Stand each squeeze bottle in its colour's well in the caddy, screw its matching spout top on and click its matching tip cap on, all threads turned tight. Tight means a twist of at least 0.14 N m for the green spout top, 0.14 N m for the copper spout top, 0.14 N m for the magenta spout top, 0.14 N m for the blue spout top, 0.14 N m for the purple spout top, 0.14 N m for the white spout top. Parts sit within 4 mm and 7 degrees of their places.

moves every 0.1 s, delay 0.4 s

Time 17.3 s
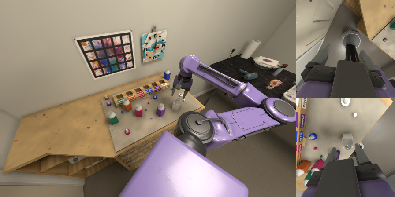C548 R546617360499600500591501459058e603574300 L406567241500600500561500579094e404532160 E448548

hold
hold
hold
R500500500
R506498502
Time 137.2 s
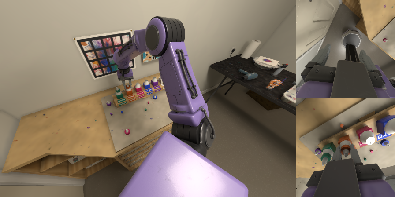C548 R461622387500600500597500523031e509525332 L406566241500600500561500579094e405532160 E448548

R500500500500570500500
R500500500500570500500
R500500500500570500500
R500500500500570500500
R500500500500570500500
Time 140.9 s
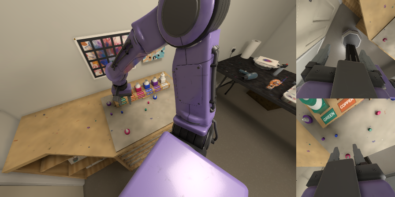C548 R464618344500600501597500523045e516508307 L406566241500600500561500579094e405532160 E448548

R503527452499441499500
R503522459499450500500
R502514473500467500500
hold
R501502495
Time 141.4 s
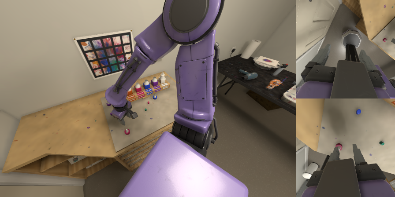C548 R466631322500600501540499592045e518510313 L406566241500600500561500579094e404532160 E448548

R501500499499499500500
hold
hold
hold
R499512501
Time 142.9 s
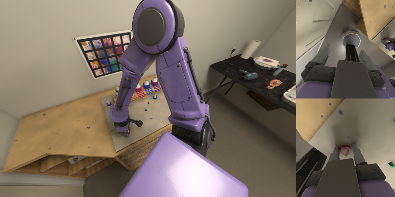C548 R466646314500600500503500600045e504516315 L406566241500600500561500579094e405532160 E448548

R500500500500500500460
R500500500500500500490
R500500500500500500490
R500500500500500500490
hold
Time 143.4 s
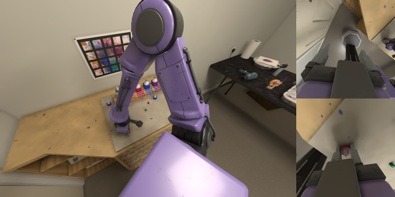C548 R466647314500600500503500600031e503516315 L406566241500600500561500579094e405532160 E448548

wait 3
R501490503500495500500e514497506
R502480509500488500500e529495513
R503472524500472500500e549499529
R506470540501455500500e561509542
R508471554501442500500
R509473561501436499500
R510475564501434499500
R510476564501433499500
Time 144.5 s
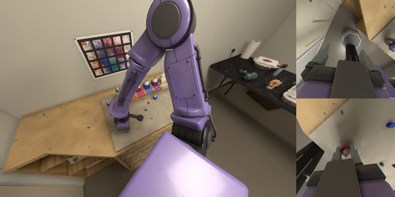C548 R467640318500600500485500599031e511515319 L406566241500600500561500579094e405532160 E448548

R510476565501432499500e551542530
R510477565501432499500e542543526
R510478566501432499500e534543522
R510480566501433499500
R510480566501433500500
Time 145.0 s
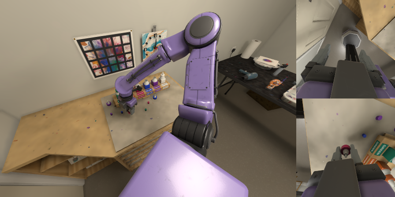C548 R470629342499600499413500550031e538526337 L406566241500600500561500579094e405532160 E448548

R510481566501433500500
R510482566500432500500
R510484565500434499500
R508488557501442499500
R506493546501454500500
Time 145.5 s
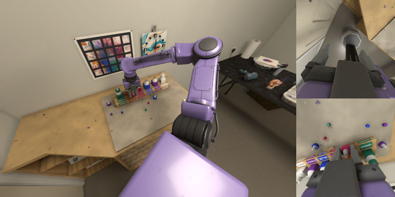C548 R474621368500600500409500458031e552543346 L406566241500600500561500579094e404532160 E448548

R504496531501468500500
R502498519501480500500
R501499509
hold
R500500501500499500500
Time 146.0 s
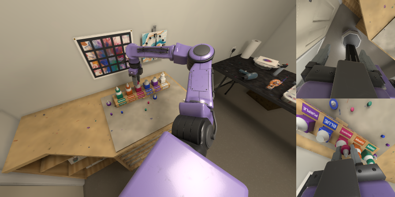C548 R478616392500600500469500405031e550550350 L406566241500600500561500579094e405532160 E448548

hold
hold
hold
R499504499
R499508499
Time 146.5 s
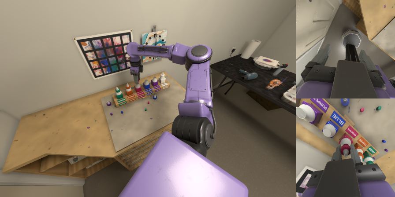C548 R478615396500600500482500402031e549551351 L406566241500600500561500579094e405532160 E448548

R499512499
R500513500
R500512500
R500511500
R500507500
hold
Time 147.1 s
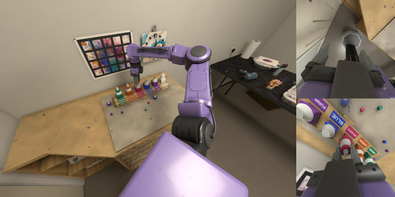C548 R478618395500600500482500402031e548551351 L406566241500600500561500579094e405532160 E448548

hold
hold
hold
R500502500500523500500e500498499
R500502500500546500500
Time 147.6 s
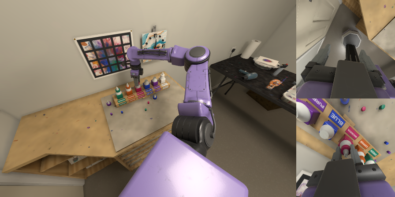C548 R478621396500600500482500402031e548552352 L406566241500600500561500579094e404532160 E448548

R500502500500565500500
R500502500500572500500e494486496
R500502500500574500500
R500502500500575500500
R500501500500575500500
R501501500501575500500
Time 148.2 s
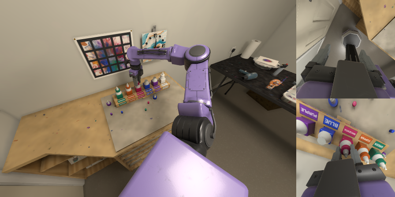C548 R478621395500600500446500416031e547550351 L406566241500600500561500579094e404532160 E448548

R501501500501575500500e487479491
R501501500500574500500
R501501501500574500500
R501501501500574500500
R501501500500574500500
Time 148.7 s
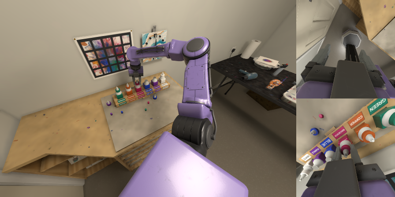C548 R478621395500600500400500504031e543543349 L406566241500600500561500579094e405532160 E448548

R501501500499574500500e476480488
R501501500499574500500
R501501500499574499500
R501501499499574499500
R501501499500574499500e471487485
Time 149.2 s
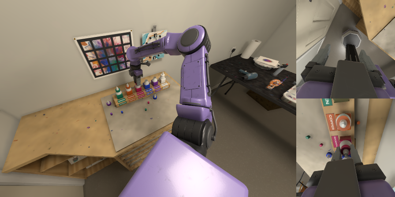C548 R478621396499600501454499589031e536533344 L406566241500600500561500579094e405532160 E448548

R501501499500574500500
R501501499500573500500
R501501499499573500500
R500501499499573500500
R500501499499574500500
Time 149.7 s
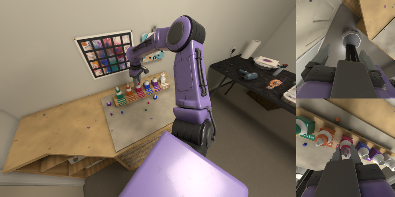C548 R478621396500600500554500584031e525527338 L406567241500600500561500579094e405532160 E448548

R500500499500574499500
R500500499500574499500
R500500499500574499500
R500500499500573500500
R500500499500570500500
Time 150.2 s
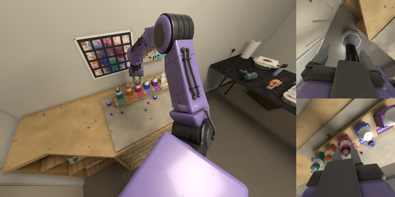C548 R478621396499600500600501496031e513523332 L406566241500600500561500579094e405532160 E448548

R500500499500550500500
R500500499500528500512
hold
hold
hold
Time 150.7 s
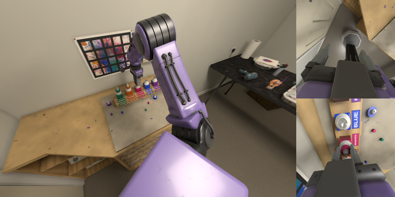C548 R478621396500600500547500412031e501524326 L406566241500600500561500579094e405532160 E448548

hold
hold
R500500500500478500500
R500500500500456500500
R501499500500437500500
R501500500499431500500
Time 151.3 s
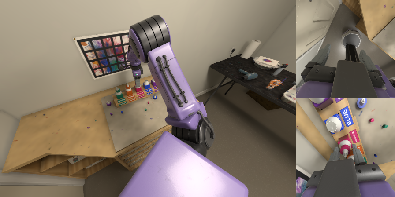C548 R478621395500600500524500403043e499525325 L406566241500600500561500579094e405532160 E448548

R501499500500430499500
R500500500500430499500
R499499500500430500500e530501515
R500500500500430500500
R500499501500430500500
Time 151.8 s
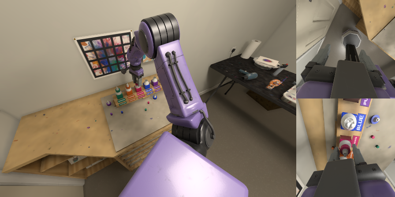C548 R478621395500600500579500439043e504524328 L406566241500600500561500579094e405532160 E448548

R501500501500430500500
R500500500500430500500
R500500500500430500500
R500500500500429500500
R500500500500429499500e529515516
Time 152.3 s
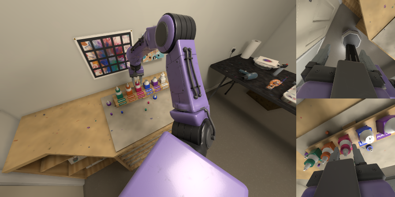C548 R478621395500600500594500533043e516524334 L406566241500600500561500579094e405532160 E448548

R500500500500430500500
R500500500500430500500
R500500500500430500500
R500500500500430500500
R500500500500430500500
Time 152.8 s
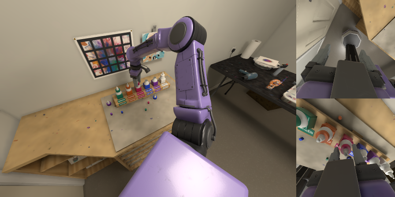C548 R478621395500600500522500597043e528528340 L406566241500600500561500579094e405532160 E448548

R500500500500430500500e520523512
R500500500500430500500
R500500500500430500500
R500499500500430500500
R501500500500433500500
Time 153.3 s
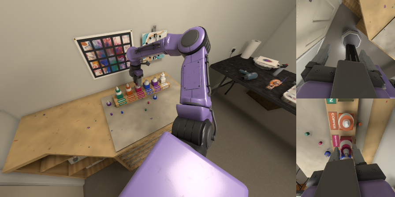C548 R478621395500600500430500572043e538535345 L406566241500600500561500579094e405532160 E448548

R500500500500452500500
R500500500500473500500
hold
R500500500501498500460
R500500500501500500460
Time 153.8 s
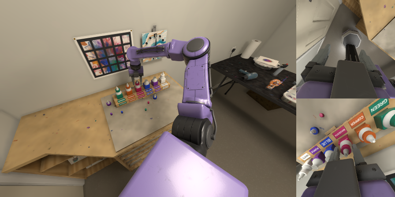C548 R478621395500600500402500482043e544544349 L406566241500600500561500579094e405532160 E448548

R500500500500501500462
hold
hold
R500500499500500500500
hold
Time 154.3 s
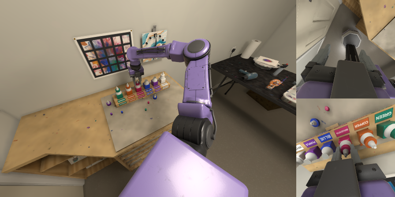C548 R478621395500600500405500468031e545546350 L406566241500600500561500579094e405532160 E448548

hold
hold
R500500500500523500500e499497499
R500500500500545500500
R500500500500564500500
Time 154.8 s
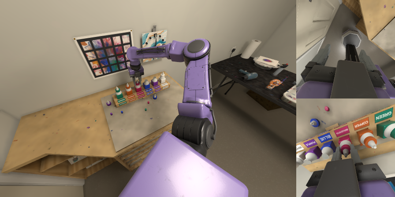C548 R478621395500600500405500468031e545545350 L406566241500600500561500579094e405532160 E448548

R500500500500570500500
R500500499500571501500
R500500499500572501500e484479490
R501500499500572500500
R501500500500572500500
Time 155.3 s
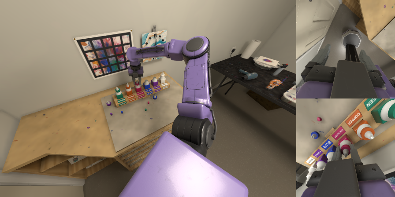C548 R478621395500600500401500516031e543543349 L406566241500600500561500579094e404532160 E448548

R501501500500572500500
R501501500500572500500e475482487
R501501500500572500500
R500501500499571500500
R500501500499571499500
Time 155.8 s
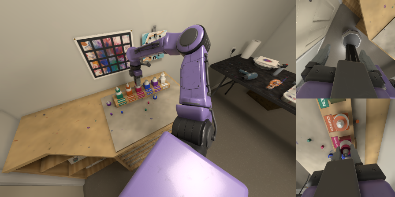C548 R478622395500600500462500592031e536534344 L406566241500600500561500579094e405532160 E448548

R500501499499571499500
R500501499500572499500e471490485
R501501499500572499500
R501501499500572500500
R501501499500572500500
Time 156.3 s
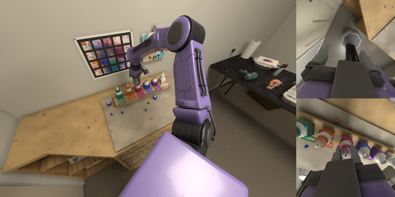C548 R478622396499600500550500587031e526527339 L406566241500600500561500579094e405532160 E448548

R501501499500572499500
R501501499499571499500
R501501499499571499500
R501501499499571499500
R501501499500572499500
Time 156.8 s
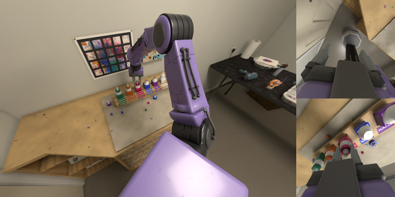C548 R478622395499600500600501492031e514524333 L406566241500600500561500579094e405532160 E448548

R501501499500568499500
R500500499500549499500
R500500499499527499512
hold
hold
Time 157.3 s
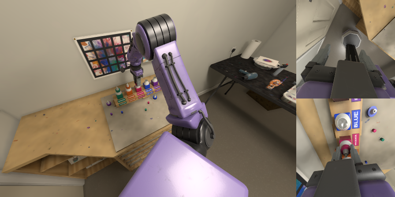C548 R478622396500600500546501411031e502524327 L406566241500600500561500579094e405532160 E448548

R500500500500500500500
hold
hold
hold
R500500500500480500500
R501500500500459500500
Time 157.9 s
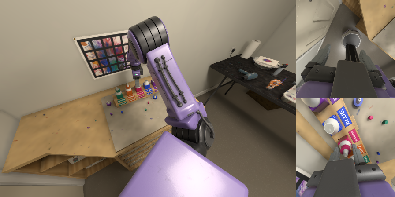C548 R478622395500600500514500401043e498525325 L406566241500600500561500579094e405532160 E448548

R501500500500443500500
R501499500500437500500
R500500500500436500500
R499499500500436500500
R500500500500436500500
R500499500500439500500e527500513
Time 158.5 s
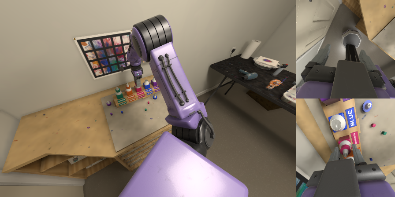C548 R478622395500600500539500408043e501525327 L406566241500600500561500579094e405532160 E448548

R500500500500456500500
R500500500500476500500
hold
R500500500500498500460
R500500500500500500460
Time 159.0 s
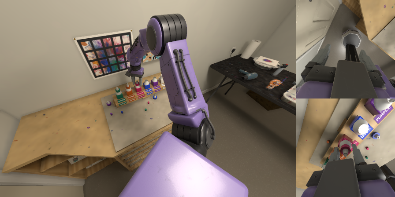C548 R478622395500600500598500482043e511524331 L406566241500600500561500579094e405532160 E448548

R500500500500500500462
hold
hold
hold
R500500500500522500500
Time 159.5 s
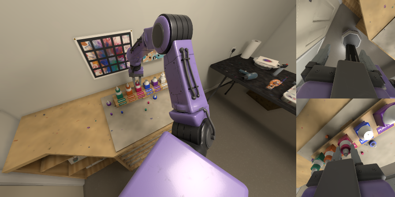C548 R478622395500600500600500504031e514524333 L406566241500600500561500579094e405532160 E448548

R500500500500545500500
R500500499500563500500
R500500499500569500500
R500501499500570500500
R500501499500570500500
R501501500500570500500
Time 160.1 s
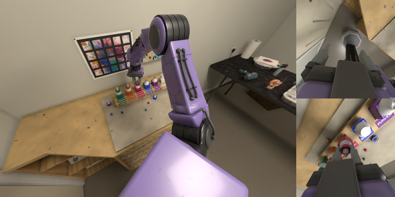C548 R478622396500600500597500476031e511524331 L406566241500600500561500579094e404532160 E448548

R501501500500571500500
R501501500500571500500
R501501499500567500500
R501500499500548500500
R501500499500527500500
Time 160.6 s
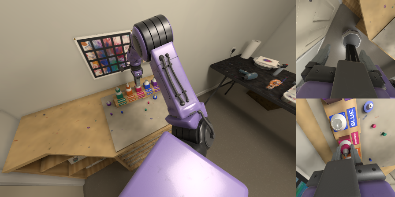C548 R478622396500600500533500405031e500525326 L406566241500600500561500579094e405532160 E448548

hold
hold
hold
hold
R500500499499501499514
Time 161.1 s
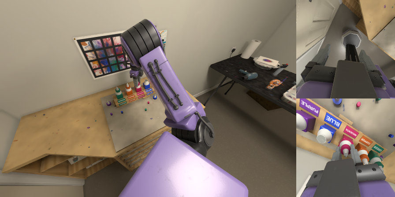C548 R478622396500600501463500407031e493527323 L406566241500600500561500579094e405532160 E448548

hold
R500500499
R500500500500500500500
hold
hold
hold
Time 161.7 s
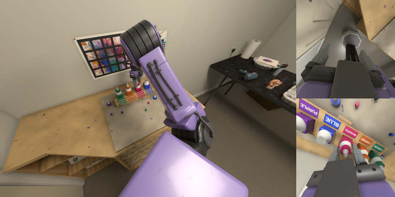C548 R478622395500600500461500408045e493527323 L406566241500600500561500579094e405532160 E448548

R500489499500494500500
R499477498500486500500
R496465493500469500500
R492460487500454500500
R486464476500442500500
R479472467500436500500
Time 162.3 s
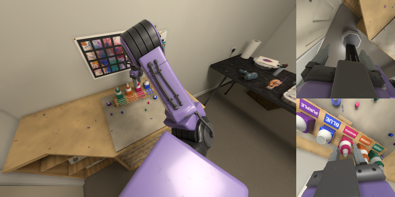C548 R478621395500600500464500407045e493527323 L406566241500600500561500579094e405532160 E448548

R473486461500434500500
R470497458500434500500
R468507458500434500500
R467513460499434500500
R466518462499434500500
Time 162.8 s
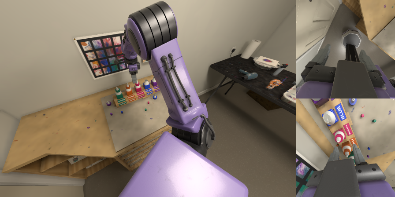C548 R473607387500600501532501405045e500518317 L406566241500600500561500579094e404532160 E448548

R466521464499434500500
R465524466500434500500
R464526469500434500500
R462528474500435500500e494515522
R461530479500435500500
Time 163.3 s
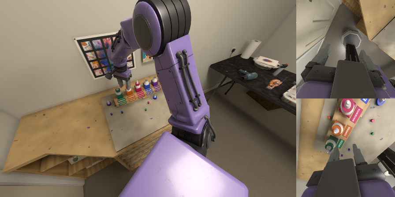C548 R459611371500600500595500470045e504514312 L406566241500600500561500579094e405532160 E448548

R459531486500434500500
R458532493500434500500
R458530504499434500500
R460527514500435500500
R465522524500439501500
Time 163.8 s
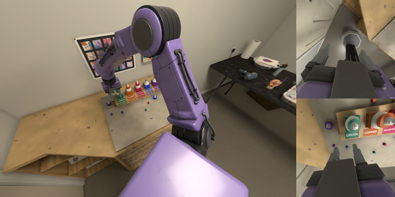C548 R444622360500600500581499559045e502519319 L406566241500600500561500579094e405532160 E448548

R472516529500446501500
R483510523500463501500
R492504514
R498501505
hold
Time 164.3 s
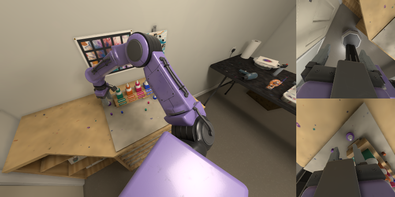C548 R428633363500600500502500600045e495534332 L406566241500600500561500579094e405532160 E448548

hold
hold
R500513500
R500524500
R500532499
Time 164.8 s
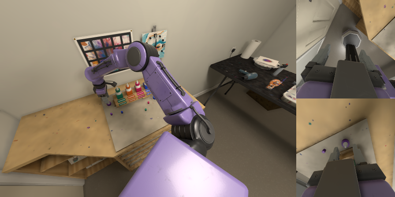C548 R425635368500600500477500597045e493542336 L406566241500600500561500579094e405532160 E448548

R500529500
R500521500
R500513500
hold
hold
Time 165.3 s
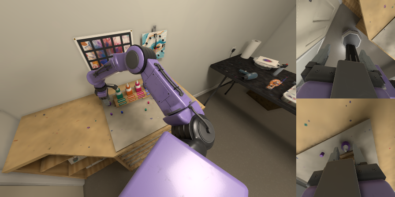C548 R425642367500600500478500597045e491544337 L406566241500600500561500579094e405532160 E448548

hold
R500500500500500500460
R500500500500500500460
R500500500500500500469
hold
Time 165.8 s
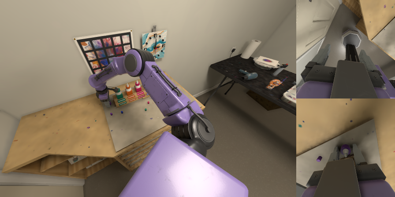C548 R425646368500600500478500597045e490547337 L406566241500600500561500579094e405532160 E448548

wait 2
R501483500
R501466500
R500446500
R501437500500498499500e516474495
R505435502500488499500
R510437505500476499500
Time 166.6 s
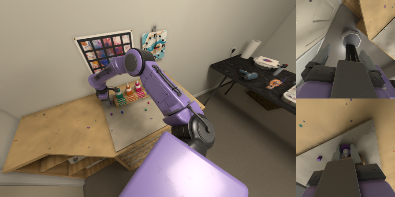C548 R425644367500600500478500597031e490547337 L406566241500600500561500579094e405532160 E448548

R523444512500465500500
R535452519500459500500
R548463526499456500500
R555474529500454499500
R560484532500454499500
